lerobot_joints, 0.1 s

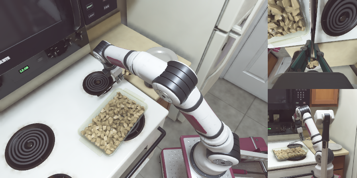R joints 18 34 -30 85 0 64 -82, 697 -397 1036, -17 -22 -96, 63 -77 6, 9. Torso joints 375. Camera 649 207 1780, -3 -58 -81, -100 5 0
{"j1.pos": 17.5, "j2.pos": 33.7, "j3.pos": -30.5, "j4.pos": 85.1, "j5.pos": 0.4, "j6.pos": 63.6, "j7.pos": -82.3, "grip.pos": 7, "t1.pos": 375.1}

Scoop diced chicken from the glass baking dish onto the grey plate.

{"j1.pos": 24.3, "j2.pos": 36.8, "j3.pos": -30.0, "j4.pos": 80.6, "j5.pos": 4.0, "j6.pos": 64.3, "j7.pos": -83.5, "grip.pos": 0, "t1.pos": 375.1}
